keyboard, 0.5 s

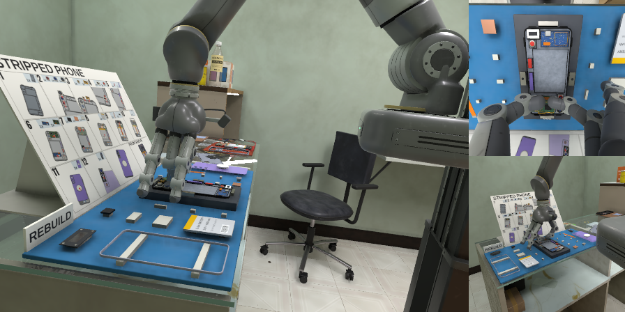R -104 195 624, 0 100 0, -15 0 -99, 4, tips 0 -15 158, 30 106 171, 0 12 160, -30 113 167. Base. Camera 240, 2 21 98, 100 -10 0

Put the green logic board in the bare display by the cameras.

> f8 s1 q3 x4
